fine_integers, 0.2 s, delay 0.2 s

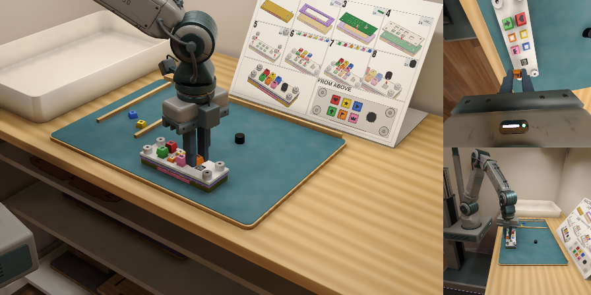R 426 -284 854, -1 0 -100, 100 -2 -1, 17. Camera -167 -991 1428, 58 63 -52, 73 -68 0
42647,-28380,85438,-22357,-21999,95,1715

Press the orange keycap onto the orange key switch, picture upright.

42348,-21900,85003,-20306,-23872,54,923
